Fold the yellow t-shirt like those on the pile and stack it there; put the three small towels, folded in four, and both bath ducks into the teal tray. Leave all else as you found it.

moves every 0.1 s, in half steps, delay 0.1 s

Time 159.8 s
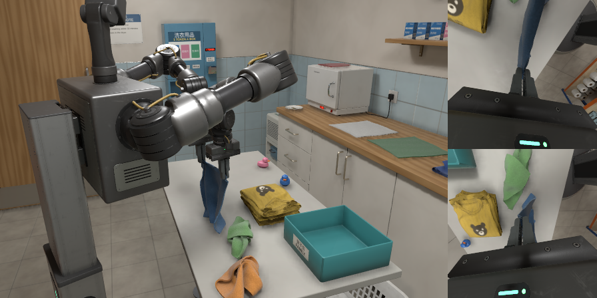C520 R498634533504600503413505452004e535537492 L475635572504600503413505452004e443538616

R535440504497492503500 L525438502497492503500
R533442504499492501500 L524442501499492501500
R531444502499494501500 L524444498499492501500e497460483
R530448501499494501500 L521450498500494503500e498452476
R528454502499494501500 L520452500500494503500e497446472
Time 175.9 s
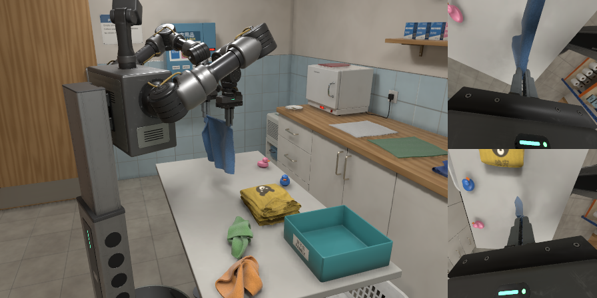C520 R503610614497600498420496440004e529521562 L476610651497600498420496441004e432520689

R463516472489500514500e507516501 L461518474489500514500
R463520472489500514500 L464520474489500514500
R461522471489500514500 L461522471489500514500
R460524469488500516500 L457524470488500516500
R457524467488500516500 L456524468489500517500
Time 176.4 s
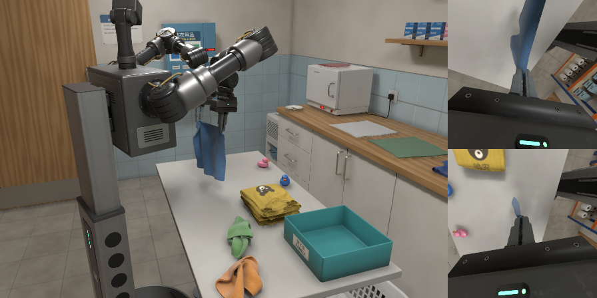C520 R494614608486598490421483441004e531524562 L467614645486598489421483441004e432525691

R454528467488500516500 L453528468489500517500
R453530465488500516500 L453530465489500514500
R449534461489500514500 L450534463489500514500
R447538460489500514500 L449538461489500514500e511538508
R456542465490500513500 L456542468489500514500
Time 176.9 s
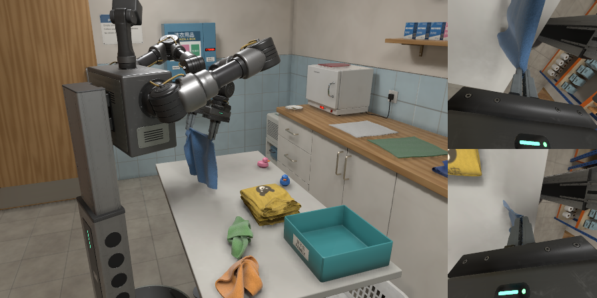C520 R483621599474594480424467444004e534533564 L455621636474595481424468444004e434533693

R470544476492500511500 L470544476492500511500
R497550497497500506500 L497550497496500504500
R523554517503500497500 L521554515503500497500
R541556529506500491500 L537554531506500491500
R544550535507500490500 L544552535508500489500
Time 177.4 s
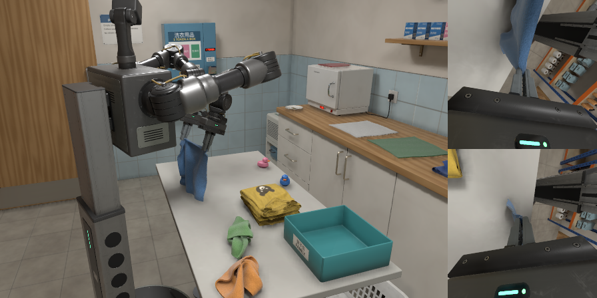C520 R478633596468592476426460445004e536544567 L451633633468592476426460445004e438543694

R549546536508500489500 L547546537508500489500
R550544537510500487500 L550544537510500487500
R551542539510500487500 L553540540510500487500e514512488
R554540539510500487500 L553540540510500487500
R554540539510500487500 L554540542510500487500
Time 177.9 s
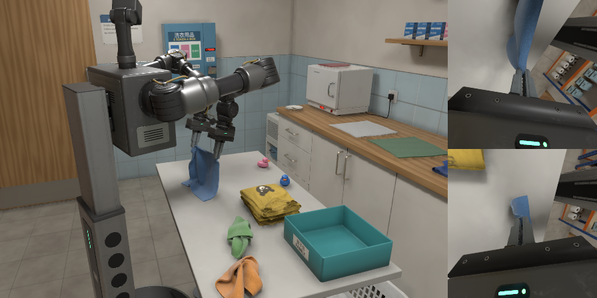C520 R490644605477596482423471443004e535550570 L462644642477596482423471443004e441549693

R551542539508500489500 L551542539508500489500
R547542537507500490500 L550542537507500490500
R549544536506500491500 L547544535506500491500
R546544533507502493500 L544544535507500493500
R544546532507500493500 L543546533507500493500
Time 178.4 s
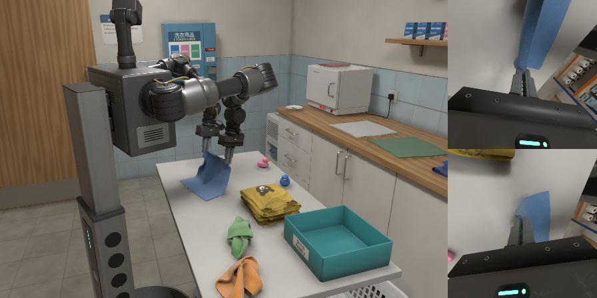C520 R502654614484598488421480441004e533555573 L475654651484598488421480442004e444554691

R543544533507500493500 L543544533507500493500
R541544532504500493500 L541542532504500493500e514524488
R540542531504500493500 L540542531504500493500e517520486
R539542529504500493500 L539542529504500493500e517524486
R537540528504500493500 L537542528506500494500
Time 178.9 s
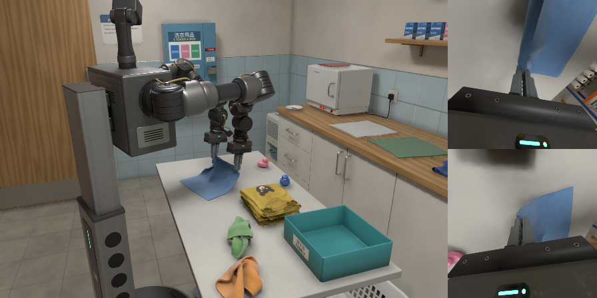C520 R513665622489599492420486441004e531563577 L485665659489599492420486441004e448561688

R536540526504500496500 L536540526
R533538526504500496500 L534538525503500497500
R531536522 L531536525501498496500
R529534522 L529536522
R527534521503500497500 L527534521503500497500e507544484
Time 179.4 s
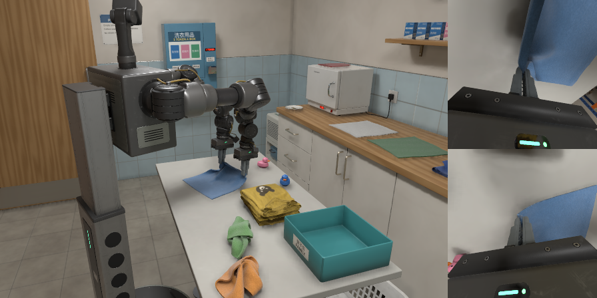C520 R522675628492600494420490441004e527570581 L494675665492599494420490441004e452568683

R526532519 L526532519503500497500
R524530518e480540509 L523530517503500497500
R523526517501500496500 L523526517503500497500
R517524514 L517522514
R511516508 L511514508
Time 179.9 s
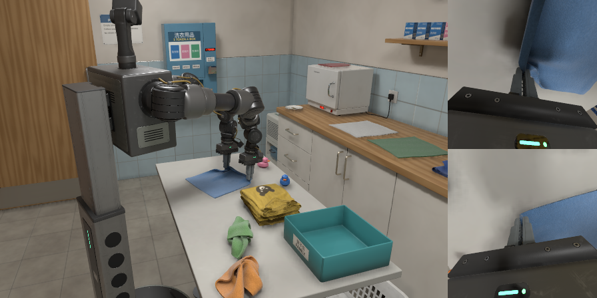C520 R527682632493600495420492441004e522579585 L500682669494600495420492440004e454577678

L504506504501500499500
hold
hold
hold
L504502507503500497510
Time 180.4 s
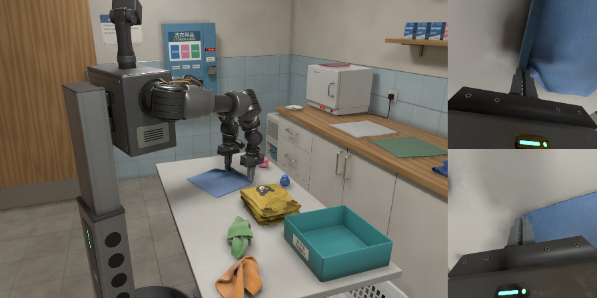C520 R529685634495600495420493440004e520581586 L501684671494600496420493441004e455579677

L509500511504500496523
L512500514504500493500
L512500514504500493531
L512500514503500494500
L510498515504500496500
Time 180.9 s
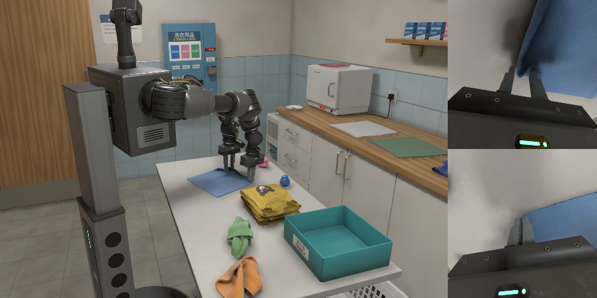C520 R529685634495600495420493441004e520581586 L503684673498600498420497440037e455579678

L509496520506500494500
L507492527506500494500
L505486532504500493500
L503482534506500491500
L500478525
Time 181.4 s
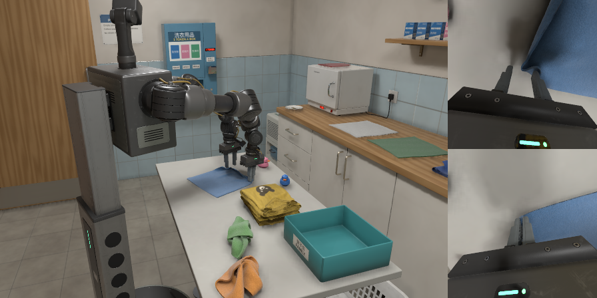C520 R529685634495600495420493441004e520581586 L505684678502600501420502440040e453578680

L496474516
L492468509
L485466504499500501500
L482462502
L480462497497500503500
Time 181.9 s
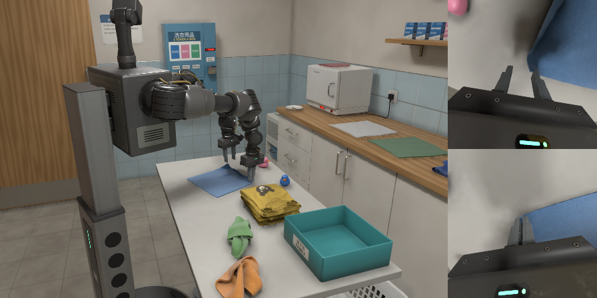C520 R529685634495600495420493441004e520581586 L504676683505600503420506441040e450572685

L479462496
L480468495
L487480496500500503500
L494492497
hold
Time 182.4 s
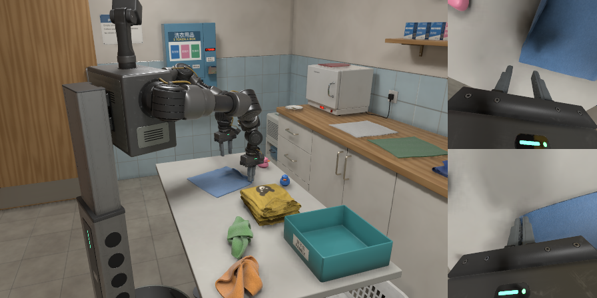C520 R529685634495600495420493441004e520581586 L500669682504600502420505440040e446566689

hold
L501508499499500501500
L503516497
L506526497497500503500
L507534496496500504497
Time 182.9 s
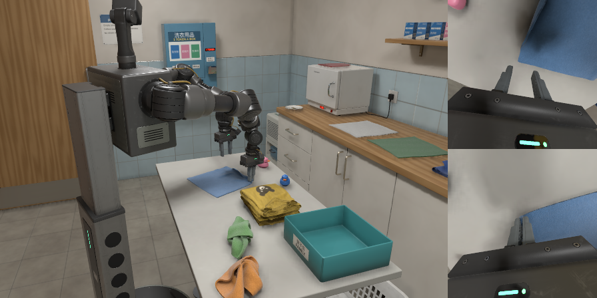C520 R529685634495600495420493441004e520581586 L500670682502600502420503440040e447567688

L507540496494500506500
L506544497494500506500
L504544499497500506500
L501546499497500506500
L501542499
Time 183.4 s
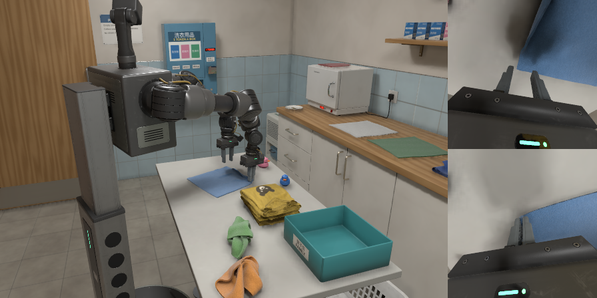C520 R529685634495600495420493441004e520581586 L501679681497600498420497440037e451575682

L500540500499500501500
L497532500e498534490
L500522500
L497512497
L496506496500500500495
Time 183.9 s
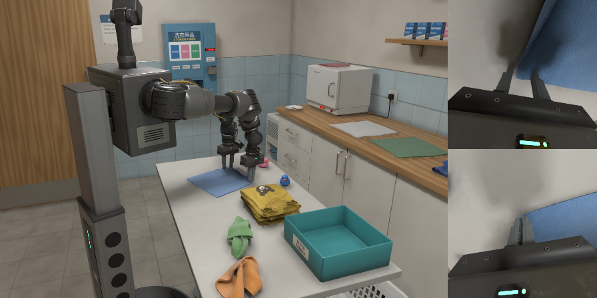C520 R529685634495600495420493441004e520581586 L501688681496600497420495440037e453584678

L494506497
L493506496500500500490
L493506496
L494506497501500499494
L493506496
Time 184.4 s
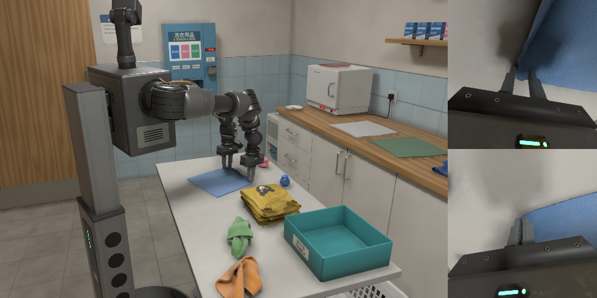C520 R529685634495600495420493441004e520581586 L500688680496600497420494440026e452584679

L494506497500500500495
L493506496
L494506497500500500495
L493506496
L494506497500500500497
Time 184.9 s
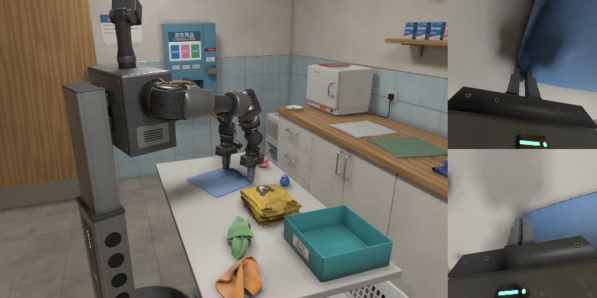C520 R529685633495600495420493441004e520581586 L499688679496600497420494440011e451583681

L494506497500500500500
hold
hold
hold
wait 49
R500494500501500499500 L497496497
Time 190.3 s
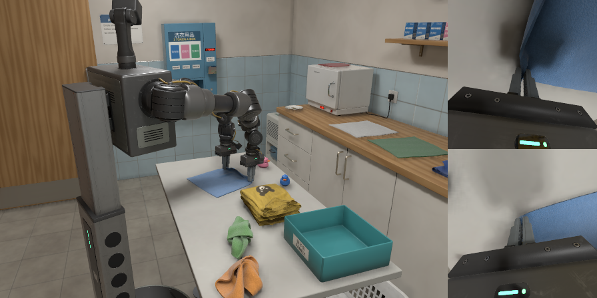C520 R529684634495600495420493441004e520581586 L499688679496600497420495440007e451583681

R499488499503500497500 L496484496501500499500
R497482497 L493476496503500497500
R491478494503500497500 L491472494504500496495
R489474492504500496500 L487470490504500496500
R487470490506500494500 L486466489503500494500
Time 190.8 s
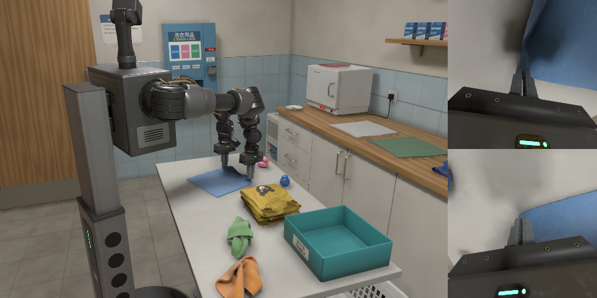C520 R528681633497600497420496441004e523578584 L497684678498600499420498440004e449580685

R486468486506500494500 L481462488503500494500
R480466483504500496500 L477462483503500494500
R476466479504500493500 L473462479506500494500
R470468476504500493500 L467464474506500494500
R466472472506500491500 L463466472506500494500
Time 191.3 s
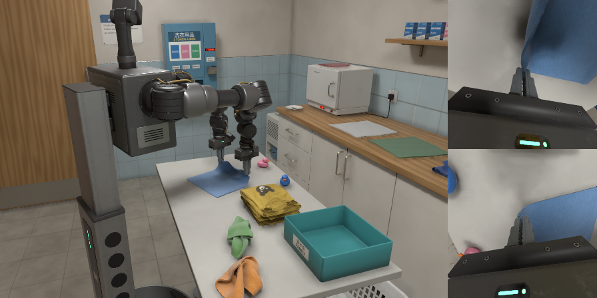C520 R523673629502600501420502440004e530571578 L492675674503600502420504440004e443573692

R463474469507500493500 L457470470504500493500e479474522
R460480467507500493500 L453476465504500493500
R458484465507500493500e511484486 L450480465506500491500
R454490464506500491500 L450486463507500493500
R454498461506500491500 L447494463507500493500
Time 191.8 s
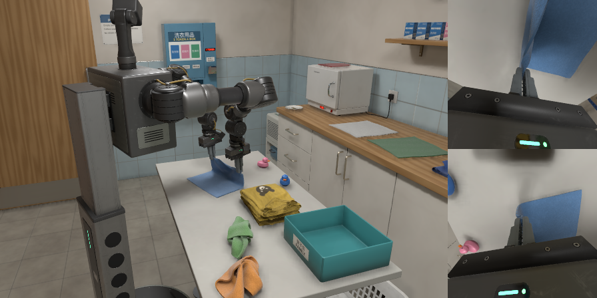C520 R514668622508599507420511441004e534567573 L481668666509599507420512441004e438568697

R454510461504500493500 L447506463507500493500
R457514464504500493500 L450512463506500491500
R458520465506500491500 L453518463504500493500
R461524468506500491500 L454524467504500493500
R464530471506500491500 L459528471506500494500
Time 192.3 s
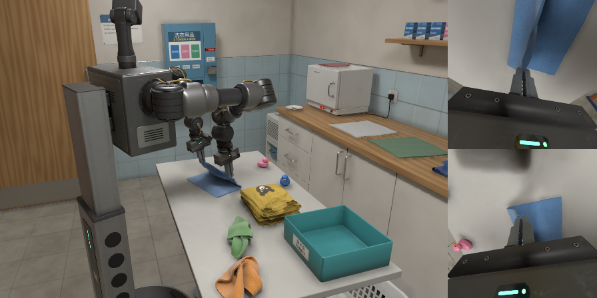C520 R503670613515598511421519442004e533569573 L469670657516598511421519441004e437570698

R467534474506500491500e483530520 L463534472507500493500
R473534476506500491500e480532520 L470534476507500493500
R477534481506500494500e483532514 L474536481504500493500
R481534485506500494500 L479534485503500494500
R484534488504500493500 L481534488504500496500
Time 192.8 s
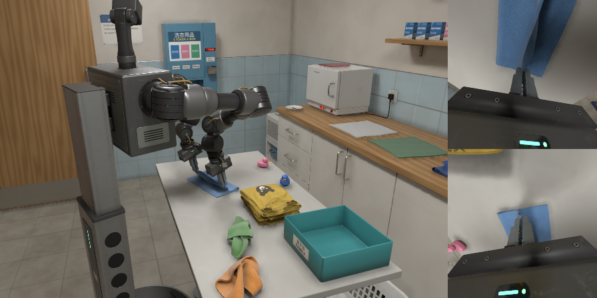C520 R496678607521597516422526443004e529576577 L461678652521597515423526442004e439579694

R489530492503500494500 L486530492504500496500
R493524493503500494500 L490526493504500496500
R494520494 L493522496504500496500
R496516496503500497500 L496518496
R499510499
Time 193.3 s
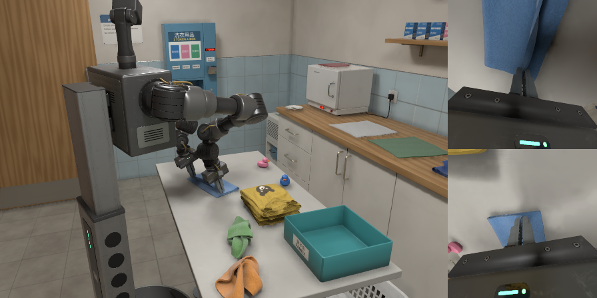C520 R494685605524595518423530443004e526583579 L458685650524595518424530443004e439587692

hold
L500500500
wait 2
R494500494494500506510 L493500496496500504510e500492503
R489498489492500511524 L487498493492500511524
R486498486488500516500 L483498489488500516500
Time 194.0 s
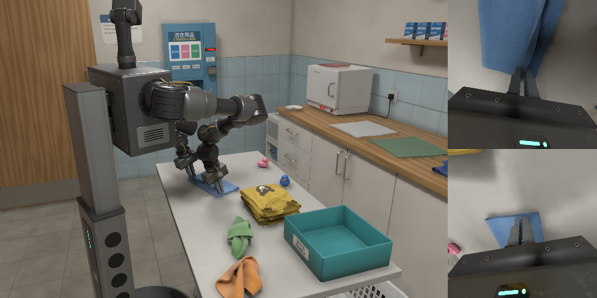C520 R493686605523596516423528443004e526585579 L457686649523596517423528443016e439588691

R484498485488500516533 L484498488486500517519
R484498488488500516500 L483498486486500517500
R483496489489500517500 L484496488488500516500
R481496488489500517500 L480496486489500514500
R481494485489500514500 L481494485490500513500
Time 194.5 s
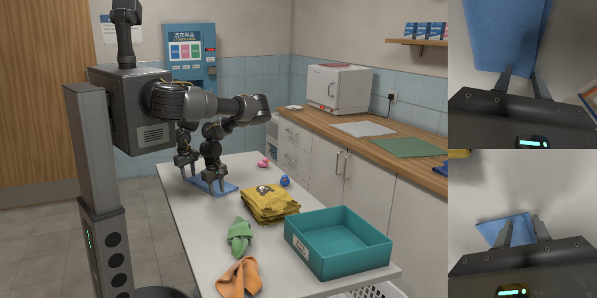C520 R489685602509599507420511441042e529584575 L453685646509599507420511440042e437586694

R480490483490500513500 L480490483490500513500
R481486485492498511500e504486499 L480486486492502511500
R490482490494496509500 L487484493494506509500
R498478493497490503500 L497482500499510504500
R507472496499486501500 L503476506499514501500
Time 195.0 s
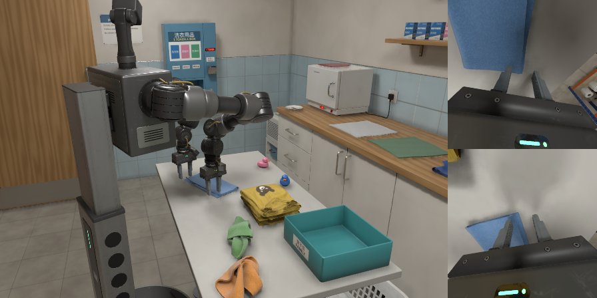C520 R486682598500600500421500439042e531581574 L449682644500600500418500442042e436584695

R510466496500482500503 L504470507500518500500
R514460494500478500500 L507466510500522500500
R515460493500474500500 L507468510500526500500
R518462493500470500500 L510472510500528500500
R523464491500468500504 L510480510500530500500
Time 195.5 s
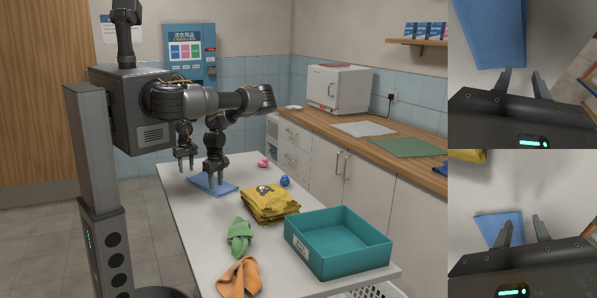C520 R488673597500600500433500426042e534574572 L451675646500600500410500457042e436577697

R525466488500466500500 L513484510500534500500e504476499
R528468485500464500504 L513488510500536500500
R531470483500462500500 L516490510500538500500
R532470481500462500500 L516490510500540500500
R536472480500460500500e518462467 L516492510500542500500
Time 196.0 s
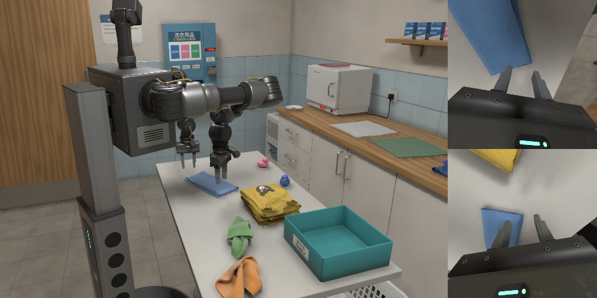C520 R495665594500600500458500409047e538565566 L454672648500600500401500485042e436572698

R536474480500460500500 L516492510500542500500
R538476478500458500503 L516494510500540500500
R539480477500458500500 L516494510500542500500
R538484478500458500500 L517496508500542500500
R535490478500458500500 L517496505500542500500
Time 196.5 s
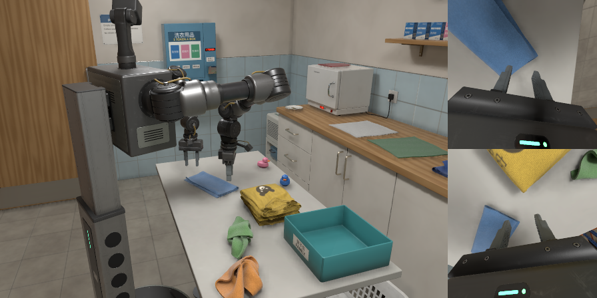C520 R504660589500600501491501400050e543557557 L458670650500600500402500521042e436570698

R531494480500458500500 L517500505500540500500
R528498483499460499500 L514502505500540500500e510488493
R525498485499462499500 L513506504500538500500e510492493
R525500485500462500500 L511508503501538499500
R522500486500464500500 L513512501501536499500
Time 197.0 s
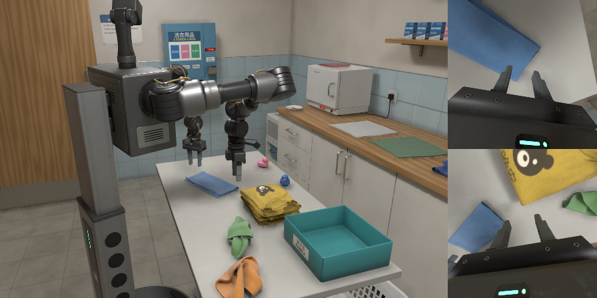C520 R511659584500600500525500403050e546555549 L461671651499600500415500552042e438567697

R521500487500466500500 L511512503500534500500
R517500488500470500500 L510514501500530500500
R517500488500472500500e503492486 L509516503500528500500
R514500491500476500500 L508516500500524500500
R513498493500478500500 L507512498499522499500
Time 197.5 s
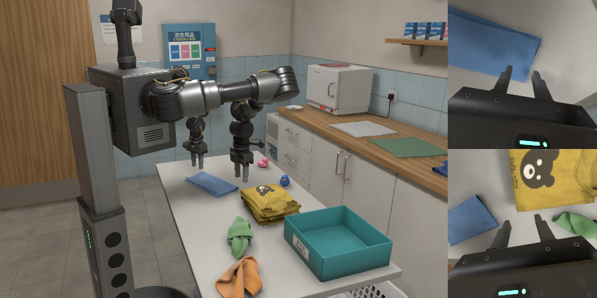C520 R516659581500600500550500413050e547554543 L464674652500600500431500573042e440569695

R508500494500484500500 L506510500499516499500
R506500494500488500500 L503508500500514500500
R503500497500492500500
hold
hold
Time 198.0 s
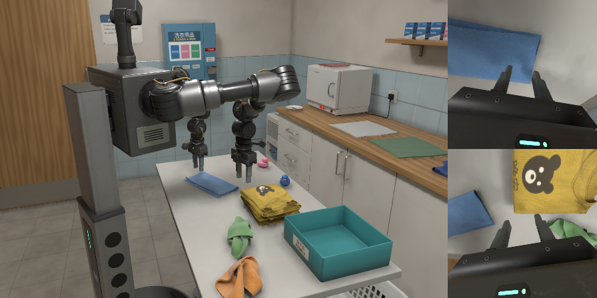C520 R518659580500600500559500420050e548553541 L465676652500600500440500580042e440571694

hold
L499506499500498500500
L494512494500496500500
L491520492500494500500
L490524490500494500500
L491530492500492500500
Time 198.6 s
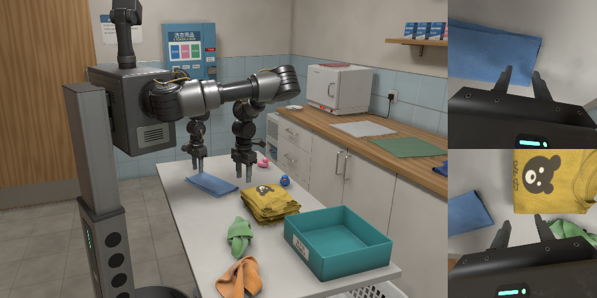C520 R518659580500600500560500420050e548553541 L464679651500600500438500579042e441573694

L494532494500492500500
L496532496
L499530499
L500524500
L500520500
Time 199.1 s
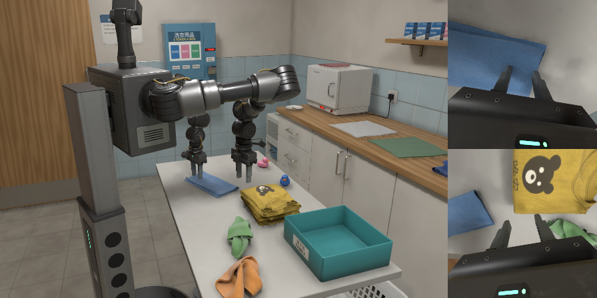C520 R518659580500600500560500420050e548553541 L463686650499600500435500576042e441579693

hold
L503508497500500500494
L504508496
L506508494500500500490
L504508496
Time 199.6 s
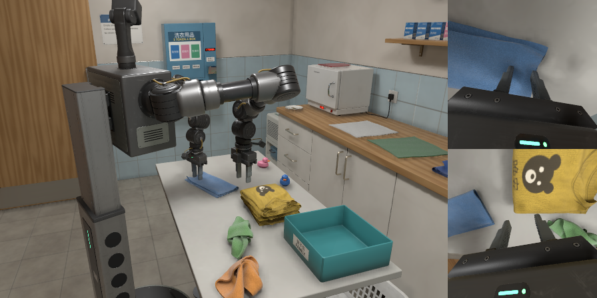C520 R518659580500600500560500420050e548553541 L464687649500600500435500576032e441581692

L503508494500500500494
L504508493
L503508494500500500495
L504508493
L504508493500500500494
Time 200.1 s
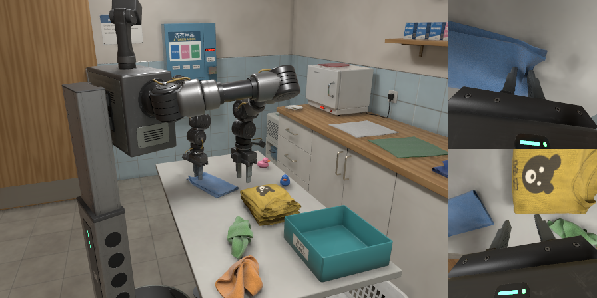C520 R517659580500600500560500420050e548553541 L464687648500600500435500576022e442581691

L504508493
L504508496499500501493
hold
L501508499500500500494
L501508499499500499494
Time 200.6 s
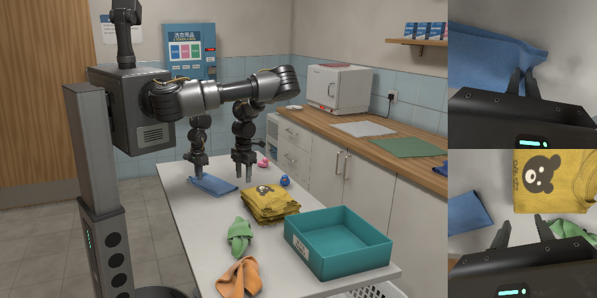C520 R517658580500600500560500420050e548553541 L465687647500600500435500576008e443581690

hold
hold
hold
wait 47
R504500496 L500502497501498501500
R510498490 L501492496e511490491
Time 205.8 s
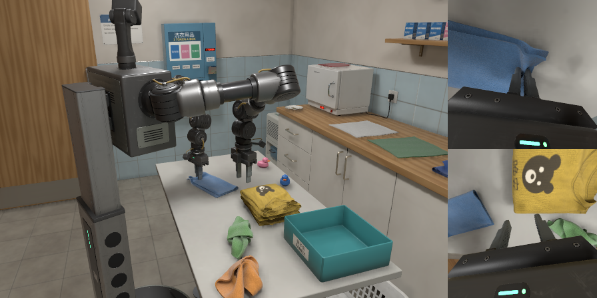C520 R517658580500600500560500420050e548553541 L465687647500600500435500576007e443581691

R514496483 L503486494501500501500e515480490
R517494477e508506463 L506480494501500501500e514482488
R519494471e511514452 L507474490503500503500
R522492471e509512450 L510470487503500503490
R525492469e506500453 L512468484504500504500
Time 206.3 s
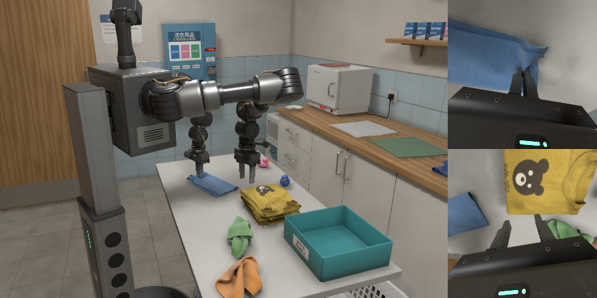C520 R521657575500600500560500420050e549554534 L467683645498600502435498576005e445577689

R526492467 L517468483504500504500
R526492464 L518468479504500504500
R525492463 L522468474504500504500
R525492466 L525468469506500506500
R524492467 L528472466506500506500
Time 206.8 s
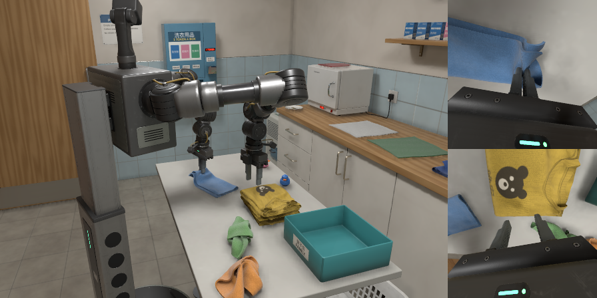C520 R527655567500600500560500420050e551554522 L471675640495600505435493576004e452572683

R522492471 L532476464507500504500
R518494476 L533482463507500504500
R514496480 L535486458504500504500
R511496486 L535492458504500504500
R506498491 L535500458506500506500
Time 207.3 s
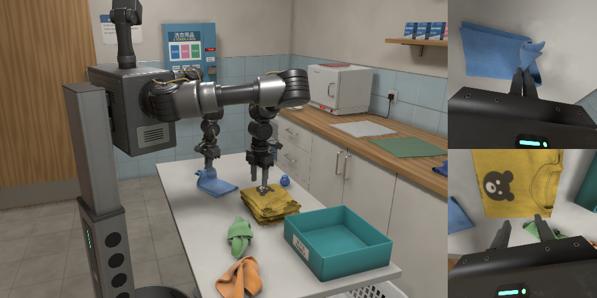C520 R532654561500600500560500420050e550553513 L478670632492599509435488575004e460568671

R503498497 L533506460507500504500
L532512461506500503500
L531516466506502503500
L526522470504502504500
L524524473504500504500
